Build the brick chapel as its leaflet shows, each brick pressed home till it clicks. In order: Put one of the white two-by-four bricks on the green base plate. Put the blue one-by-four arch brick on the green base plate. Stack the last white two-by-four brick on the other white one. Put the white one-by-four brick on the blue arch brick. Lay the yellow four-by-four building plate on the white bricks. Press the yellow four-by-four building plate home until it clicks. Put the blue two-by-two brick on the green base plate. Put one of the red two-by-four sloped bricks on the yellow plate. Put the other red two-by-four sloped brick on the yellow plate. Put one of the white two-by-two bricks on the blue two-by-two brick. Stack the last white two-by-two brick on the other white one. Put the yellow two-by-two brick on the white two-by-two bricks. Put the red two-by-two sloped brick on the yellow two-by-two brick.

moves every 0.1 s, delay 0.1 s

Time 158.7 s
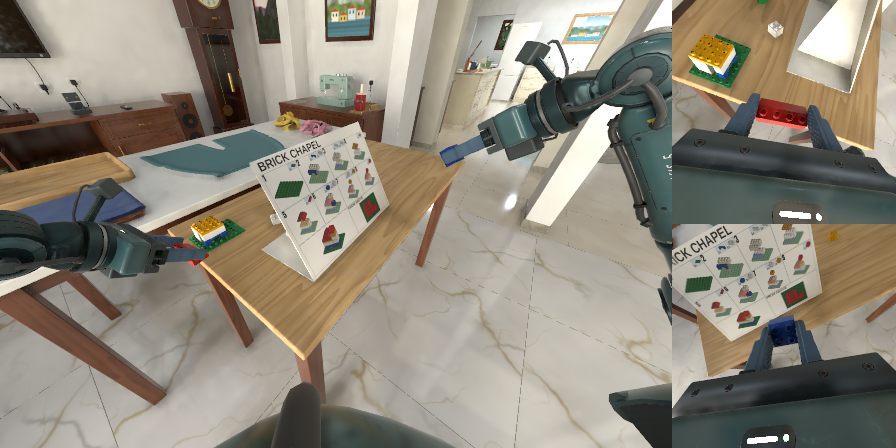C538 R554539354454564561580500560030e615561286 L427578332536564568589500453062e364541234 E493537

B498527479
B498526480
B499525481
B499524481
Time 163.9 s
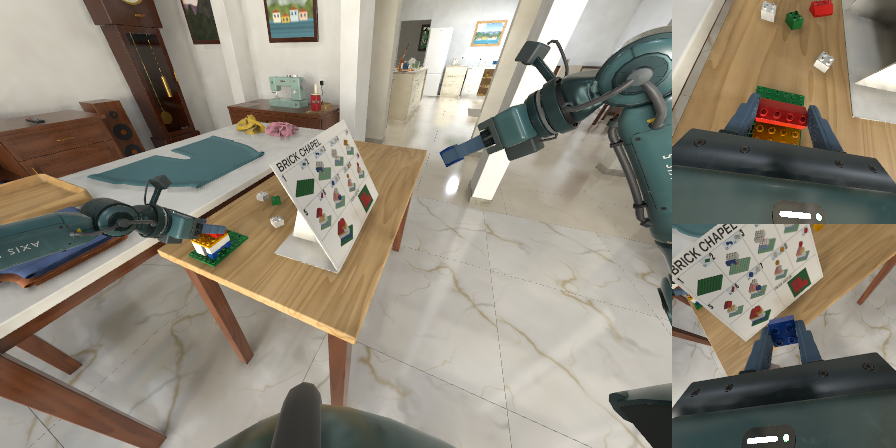C537 R554539354454564561580500560030e615561288 L416592370532563571591500459062e374544263 E493537

L500525499
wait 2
L500519499496500501500
L500513499497500500500
L500507499498500500500
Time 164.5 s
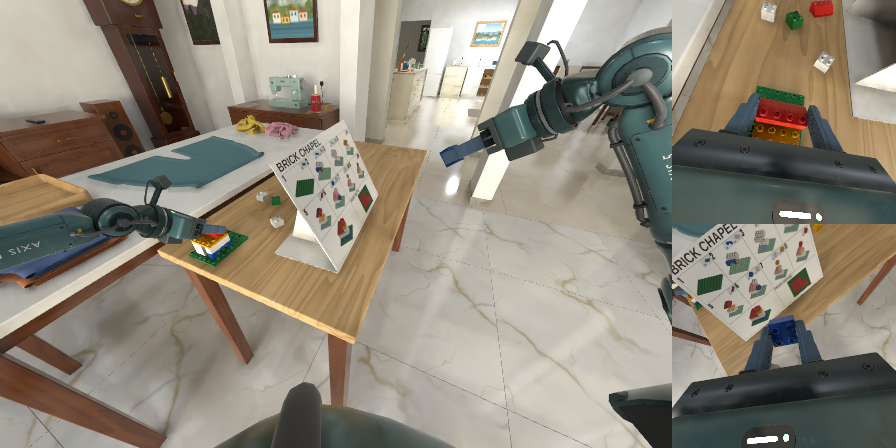C538 R554539354454564561580500560030e615561288 L416592370532563571591500459062e374544262 E493537

L500502499
L500501499
L500501500499500499500
hold
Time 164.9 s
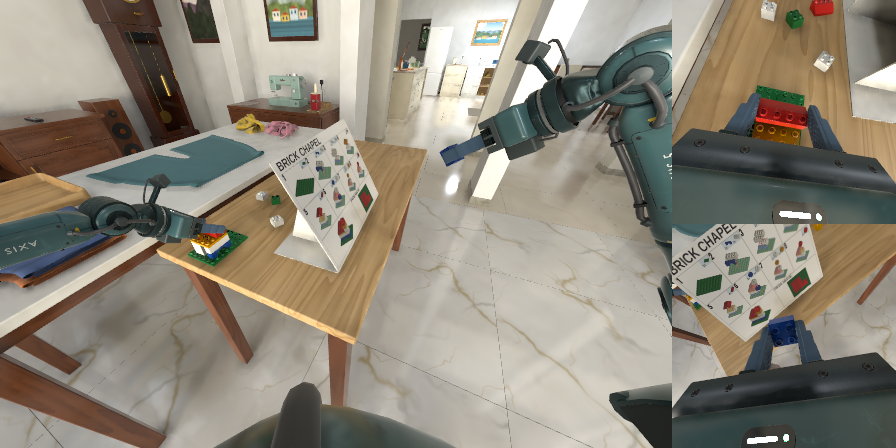C538 R554539354454564561580500560030e616561288 L416592369532563571591500459062e374543261 E493537

L500501500500500500500
hold
hold
L500499500
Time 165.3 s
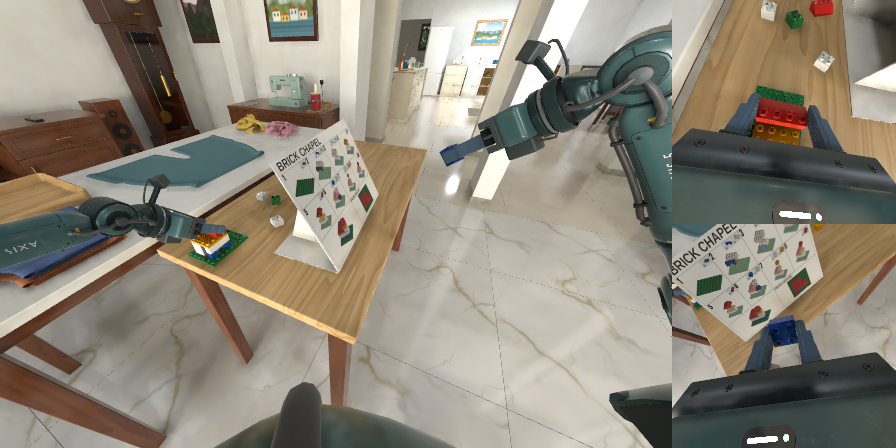C538 R554539354454564561580500560030e616561288 L416592369532563571591500459062e374544261 E493537

L500497500
hold
L500498501
hold
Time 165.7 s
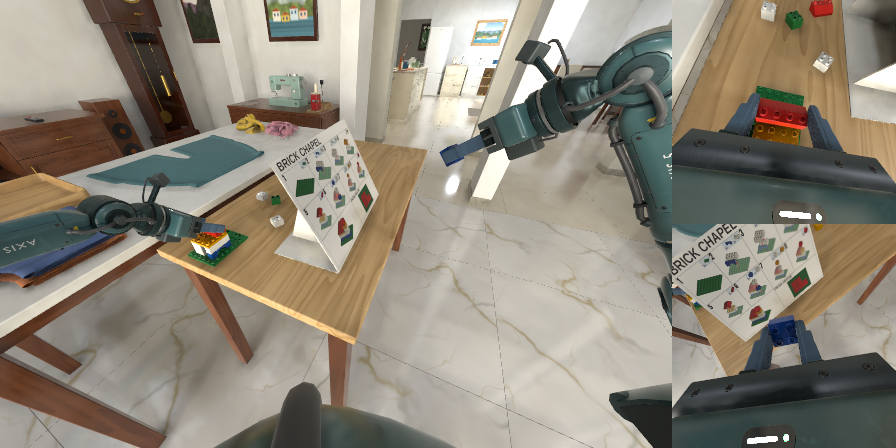C538 R554539354454564561580500560030e616561288 L416591369532563571591499459062e374543261 E493537

L500501500
L500502500
L500503500
L500503500
L500504500
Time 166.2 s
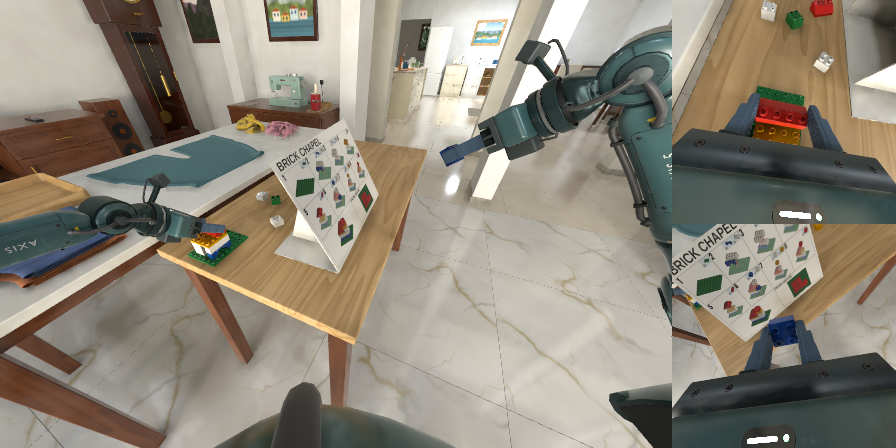C538 R554539354454564561580500560030e616561288 L416592369532563571591499459062e374544261 E493537

L500506500
L500508500499500500500
L500511500498500501500
L500514500497500501500
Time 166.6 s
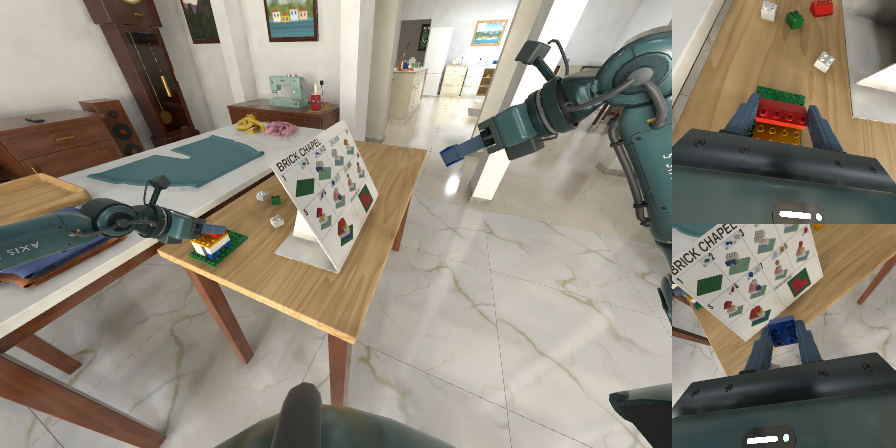C538 R554539354454564561580500560030e615561288 L416592370532563571591500459062e374544262 E493537

L500516500
L500517500497500501500
hold
hold
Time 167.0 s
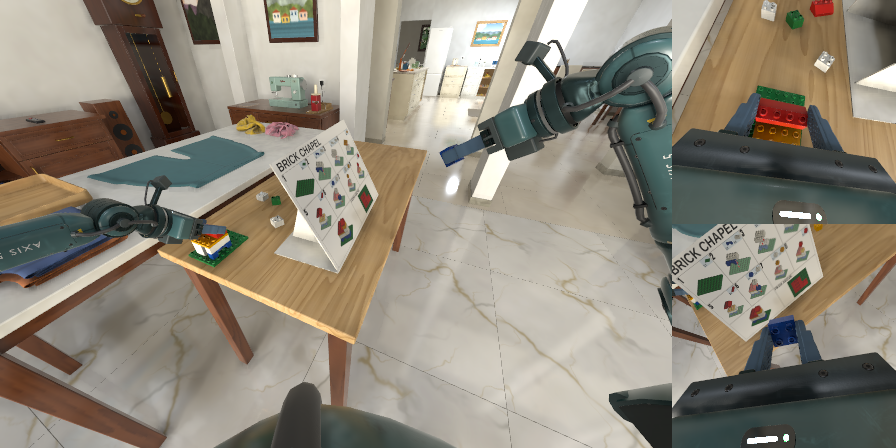C537 R554539354454564561580500560030e615561288 L416593370532563571591500459062e374544262 E493537

L500513500
L500509500498500500500
L500504500499500500500
L500501500500500499500
L500500500
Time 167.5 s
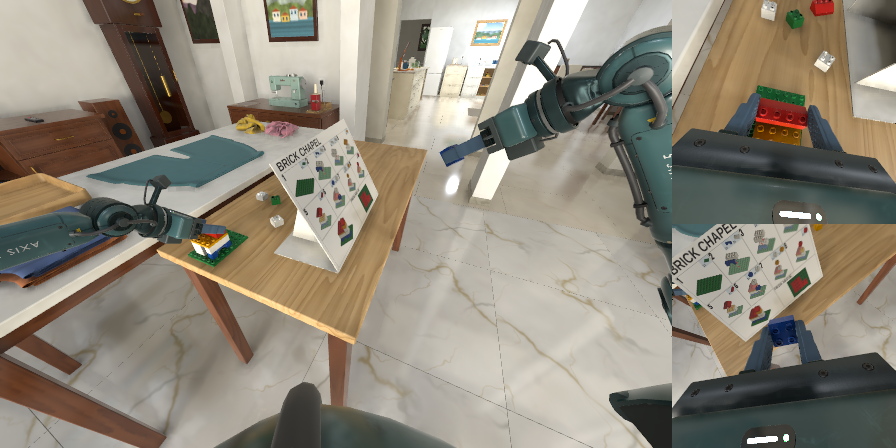C538 R554539354454564561580500560030e616561288 L416592369532563571591500459062e374544261 E493537

hold
hold
L500504500499500500500
L500509499498500500500e501497503
L500514499497500501500e502499503
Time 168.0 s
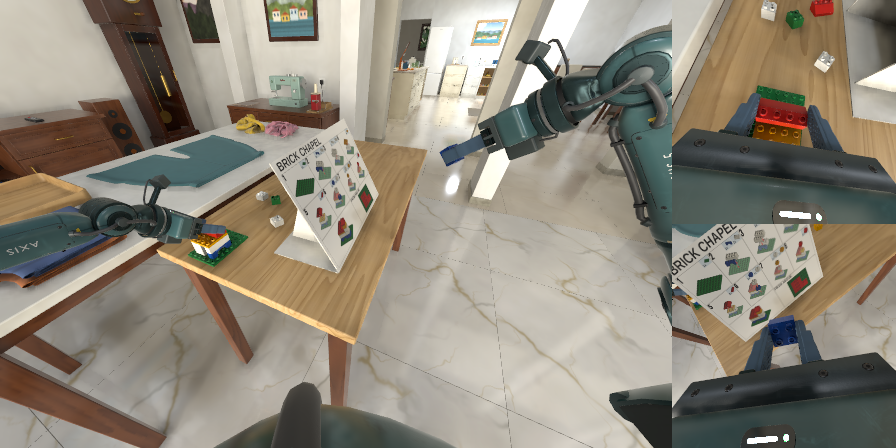C538 R554539354454564561580500560030e616561288 L416593370532563571591500459062e374543262 E493537

L500519499496500501500e503502506
L500522499e503506505
L500523499496500501500e503505506
Le503503506
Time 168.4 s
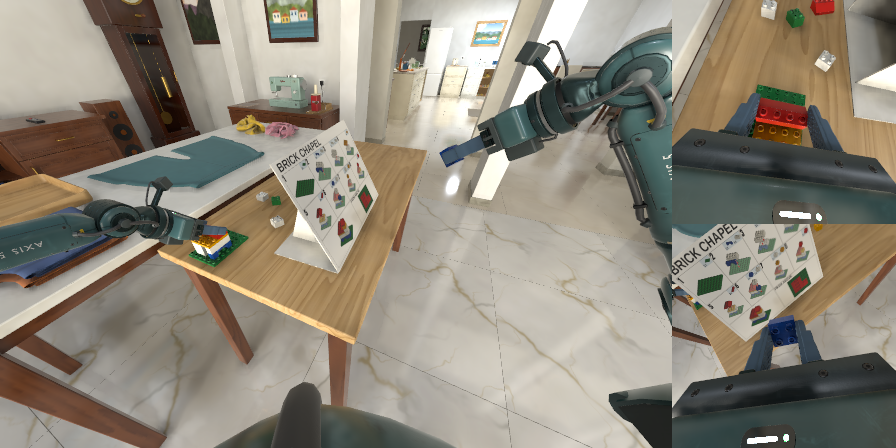C537 R554539354454564561580500560030e615562288 L416594370532563571591500459062e374544263 E493537

L500520499
L500515499496500501500
L500509499497500500500
L500503499498500500500
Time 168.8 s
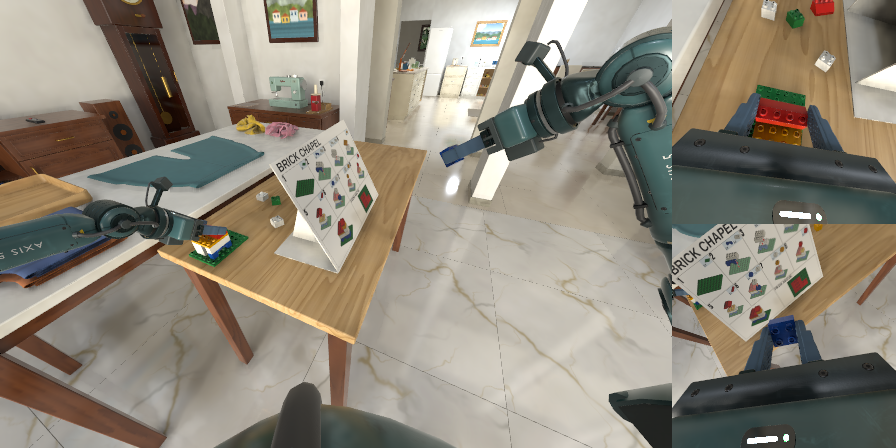C538 R554539354454564561580500560030e615561288 L416593370532563571591500459062e374543262 E493537

L500498499499500499500
L500497499
hold
hold
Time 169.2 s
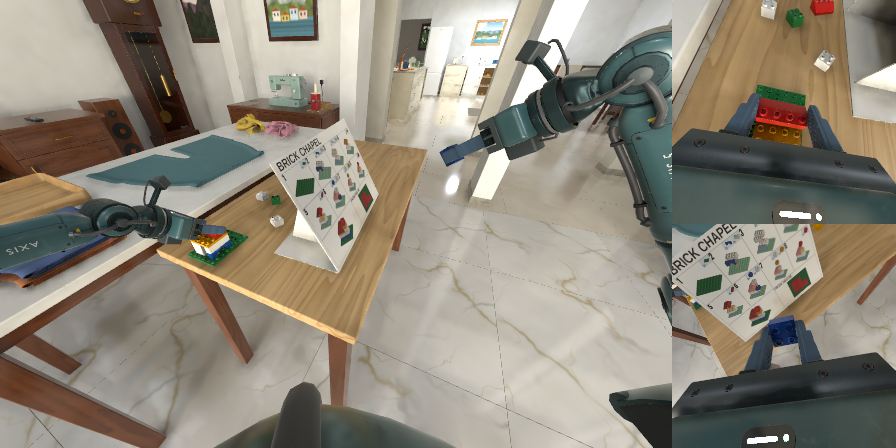C538 R554539354454564561580500560030e616561288 L416593369532563570591498459062e374543262 E493537

hold
L500500500
L500501500500500500515
hold
L500501500
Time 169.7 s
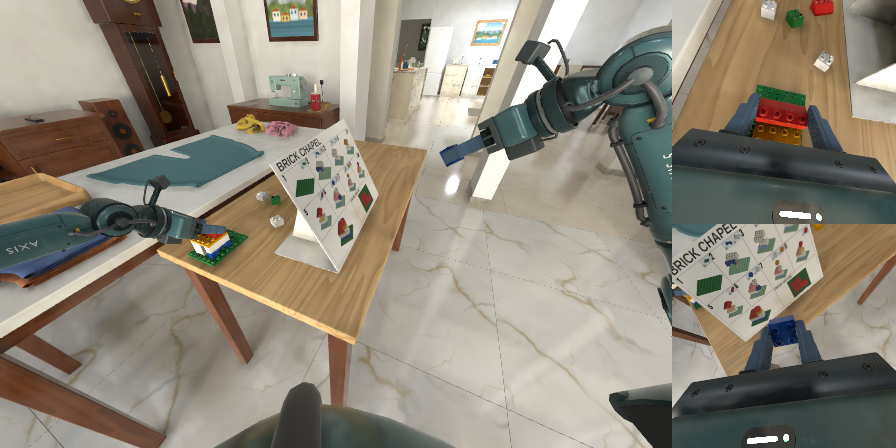C538 R554539354454564561580500560030e616561288 L416593369532563570591499459068e374543262 E493537

hold
hold
hold
L500490500
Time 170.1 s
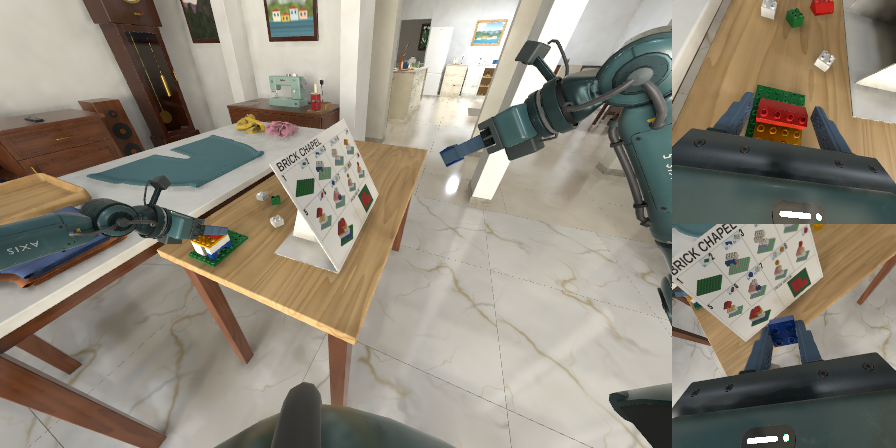C538 R554539354454564561580500560030e616561288 L416593369532563570591499459077e374543262 E493537

L499480500500499501500
L496472499498494502500
L492471497495489502500
L487473495493486502500
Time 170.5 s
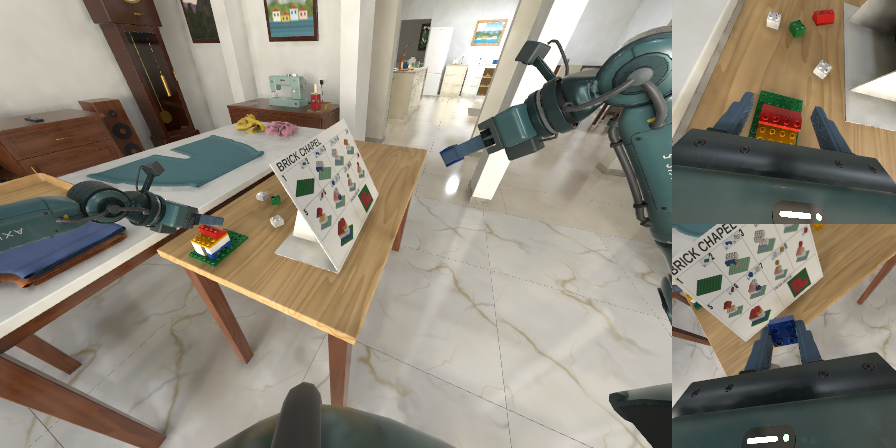C538 R554539354454564561580500560030e616561288 L415582369525566571595499468077e374538261 E493537

L483476493492484502500
L480480491491483502500
L478482490491483502500
L478483490491484501500
